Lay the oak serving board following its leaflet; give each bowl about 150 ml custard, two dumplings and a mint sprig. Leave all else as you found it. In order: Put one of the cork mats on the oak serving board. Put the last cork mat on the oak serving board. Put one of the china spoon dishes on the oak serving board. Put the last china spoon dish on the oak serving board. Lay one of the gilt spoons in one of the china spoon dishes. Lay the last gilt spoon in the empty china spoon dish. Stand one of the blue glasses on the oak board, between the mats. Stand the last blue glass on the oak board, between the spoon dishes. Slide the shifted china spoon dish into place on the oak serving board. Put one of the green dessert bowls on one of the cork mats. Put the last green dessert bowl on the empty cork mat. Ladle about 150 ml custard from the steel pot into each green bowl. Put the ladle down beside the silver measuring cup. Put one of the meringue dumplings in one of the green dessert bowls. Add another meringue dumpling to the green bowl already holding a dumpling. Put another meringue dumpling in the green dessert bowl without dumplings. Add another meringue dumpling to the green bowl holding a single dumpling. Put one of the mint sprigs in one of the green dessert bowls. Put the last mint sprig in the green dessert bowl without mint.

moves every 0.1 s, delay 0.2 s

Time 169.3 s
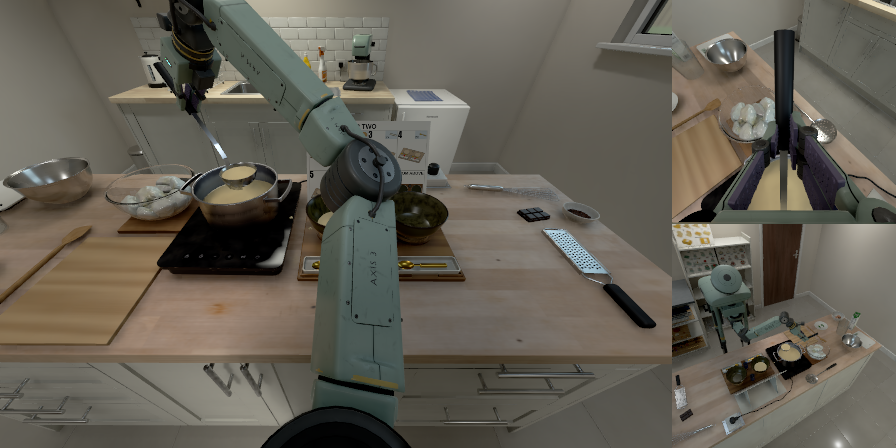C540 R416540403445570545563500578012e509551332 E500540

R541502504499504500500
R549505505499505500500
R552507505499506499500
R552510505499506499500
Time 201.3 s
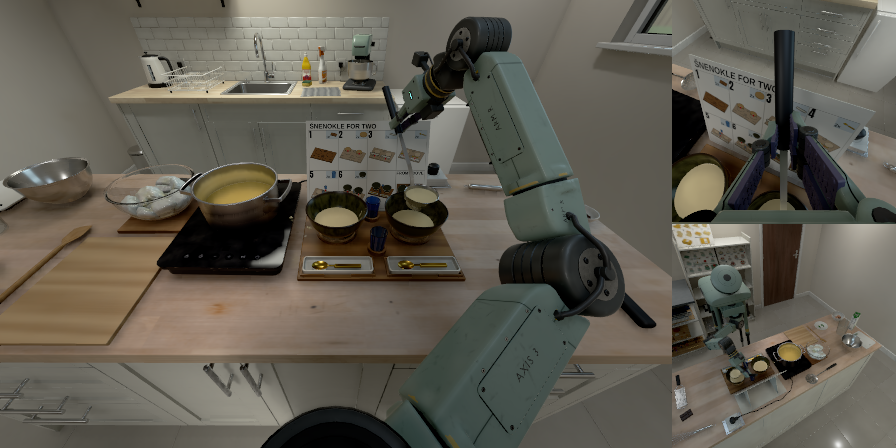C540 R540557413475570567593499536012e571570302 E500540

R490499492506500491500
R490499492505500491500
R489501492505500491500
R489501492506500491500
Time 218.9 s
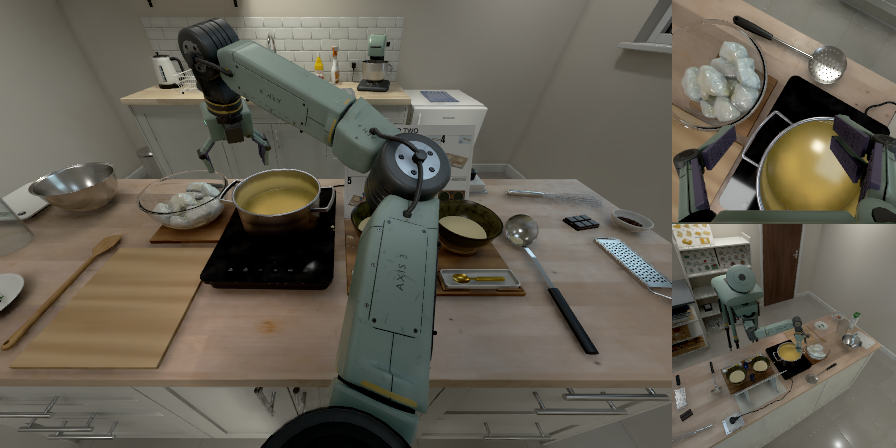C540 R441573389484594530588500548111e521549329 E500540

B512535500
B511530500
B508524500
B507519500
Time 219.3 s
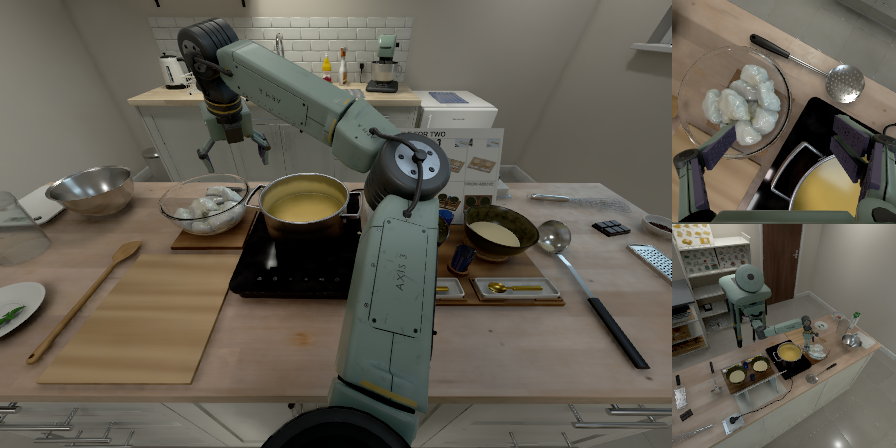C540 R441573389484594530588500548111e521548328 E500540

B504512500
hold
hold
hold
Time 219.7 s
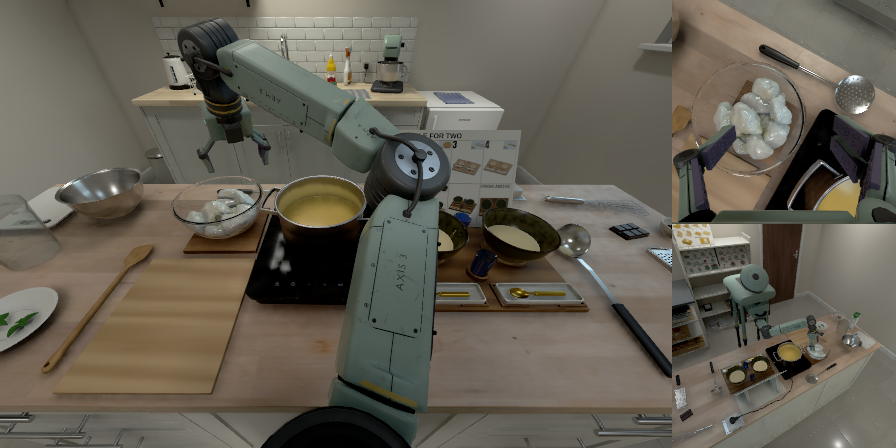C540 R441573389484594530588500548111e523548328 E500540

hold
hold
hold
hold
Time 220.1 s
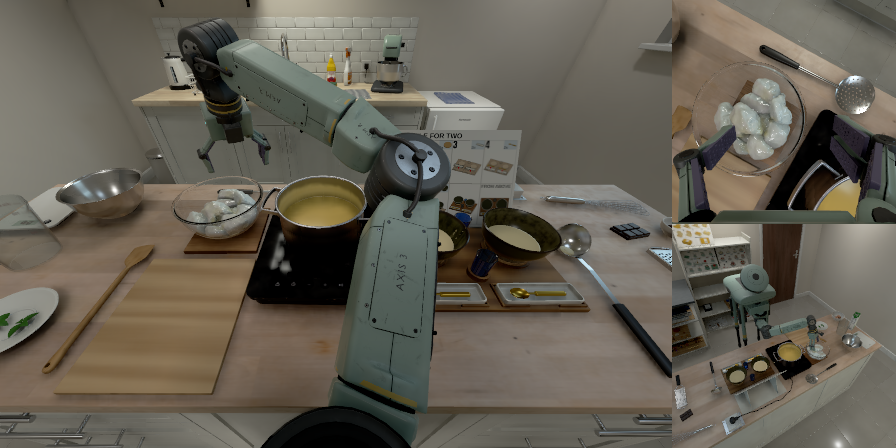C540 R441573389484594530588500548111e523548328 E500540

hold
hold
hold
hold
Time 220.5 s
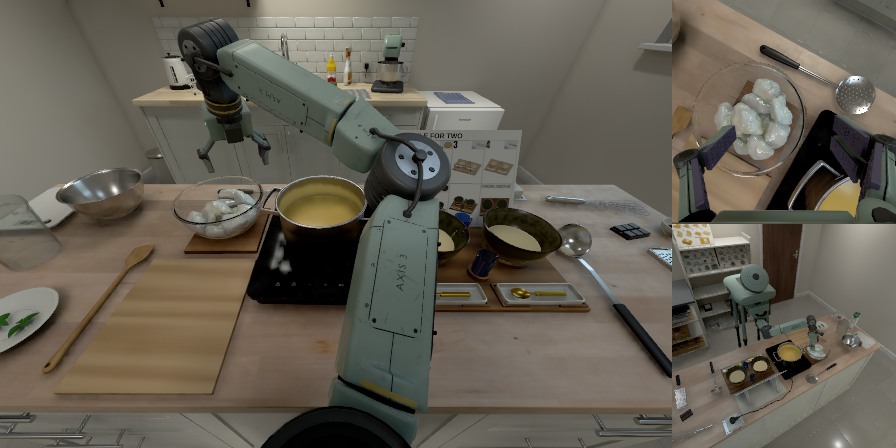C540 R441573389484594530588500548111e523548328 E500540

hold
R492501496
R483502491
R474504486
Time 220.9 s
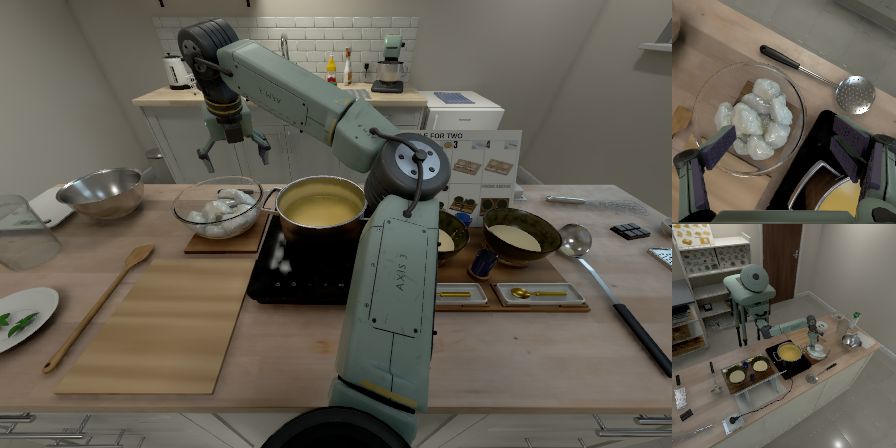C540 R440573389484594530588500548111e522548328 E500540

R472505485
R474504486
R479503489
R485503492
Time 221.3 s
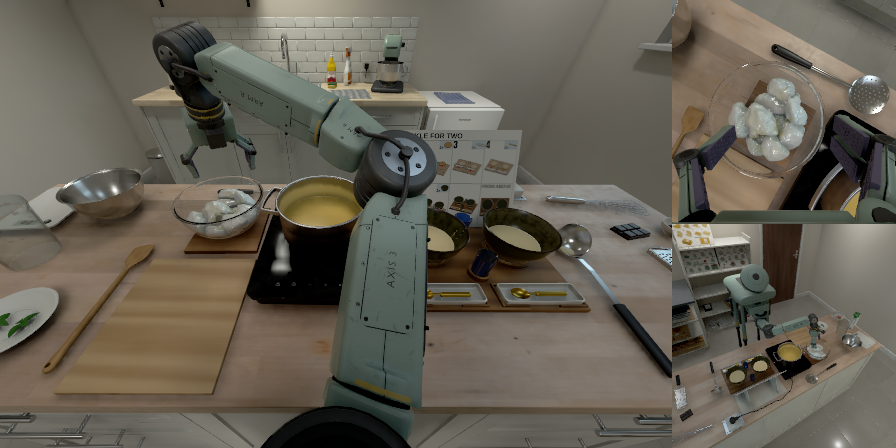C540 R430574384484594530588500548111e516547329 E500540

R490502495
R494501497
hold
R499500499
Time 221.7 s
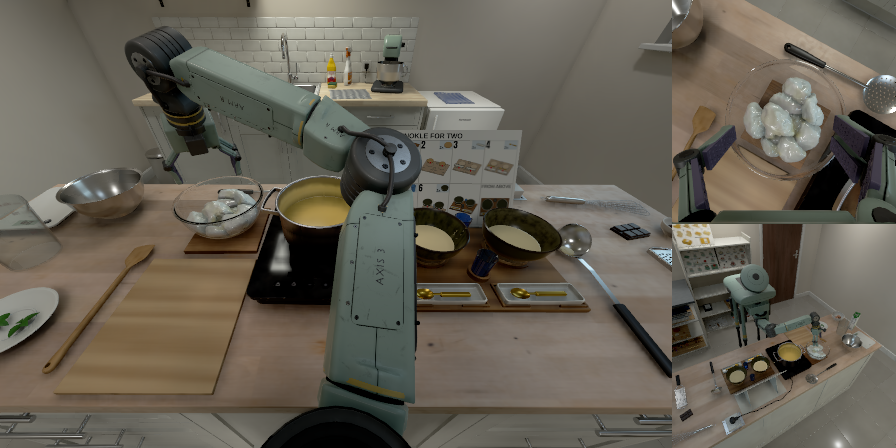C540 R425575381484594530588500548111e513547329 E500540

hold
hold
hold
hold
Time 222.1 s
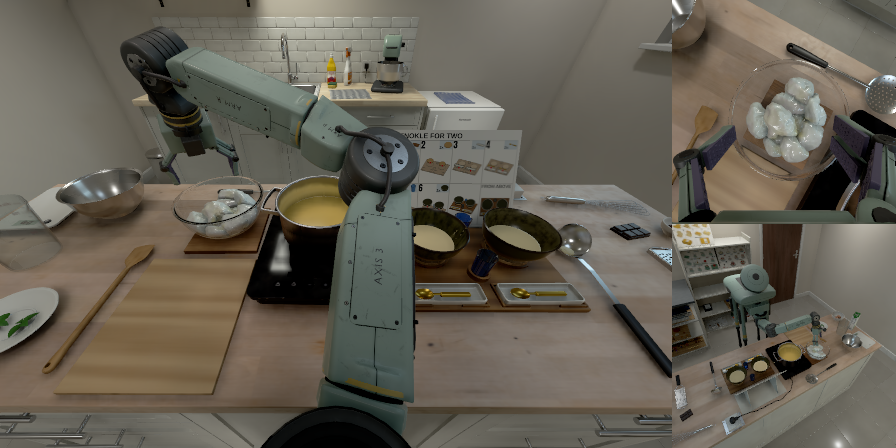C540 R424575380484594530588500548111e513547329 E500540

hold
hold
hold
R499504500495501498466
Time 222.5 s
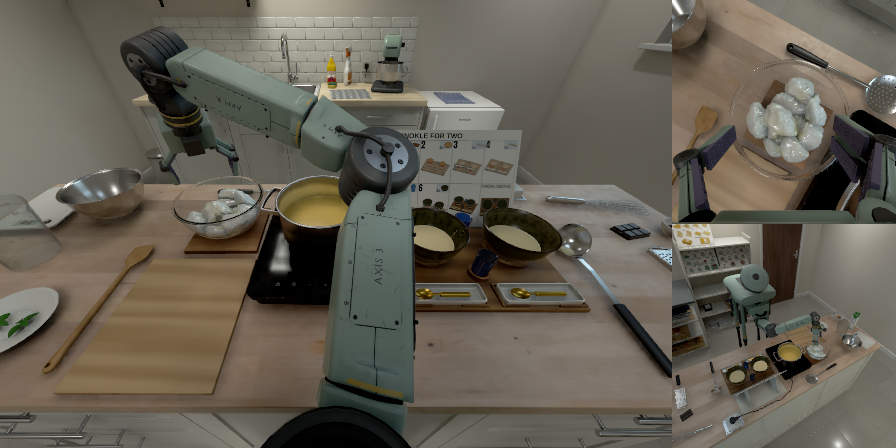C540 R424575380484594530588500548111e513547329 E500540

R498507501491501495500
R496510502488502493500
R496511502487502493500
R496513501486502493500
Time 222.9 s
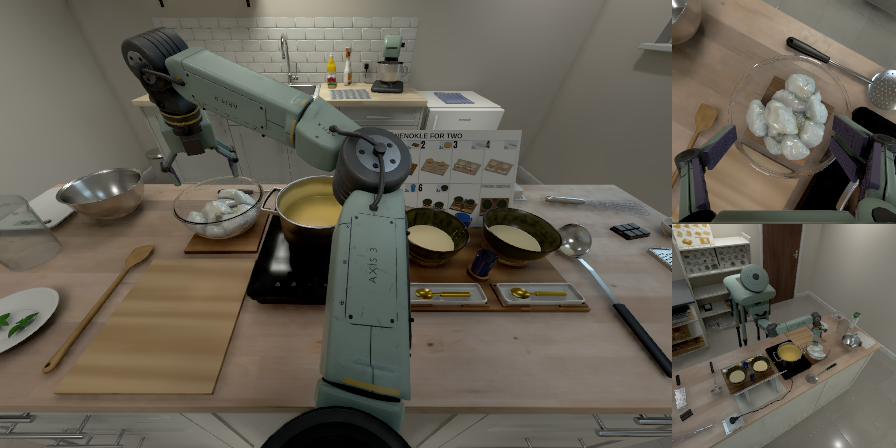C540 R424577381488597523588500547105e506548331 E500540

R496516501486502493500
R497522501490502495500
R498528500494501497500
R500531500
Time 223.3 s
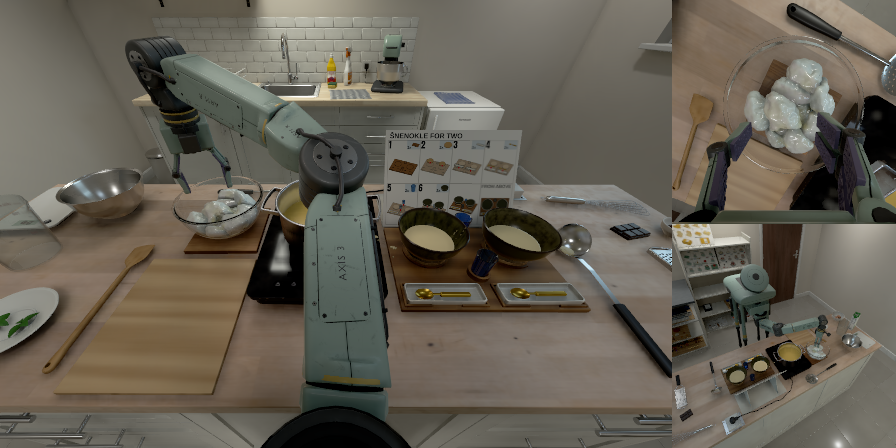C540 R422583381498600503590501544077e494551332 E500540

R499529500
R500524501
R500519500
R500515500
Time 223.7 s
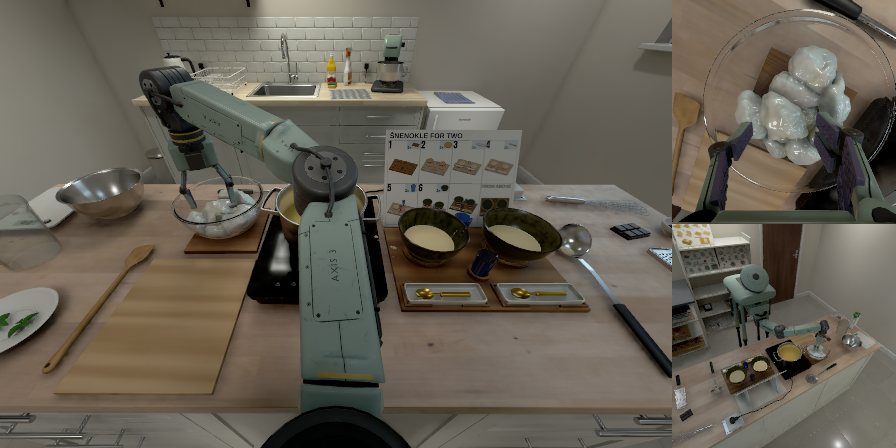C540 R421595381500600500590500544077e496557335 E500540

R500512500
R500509500
R500506500
hold
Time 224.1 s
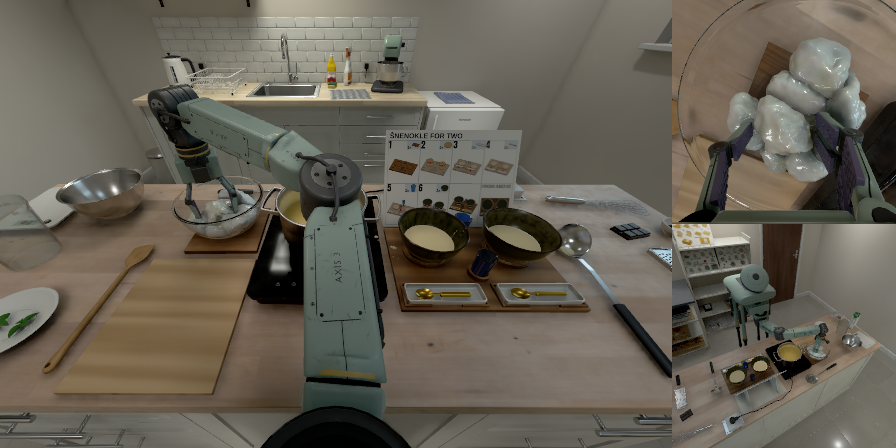C540 R421601382499600500590500544077e497559335 E500540

hold
hold
R500501500500500499465
hold
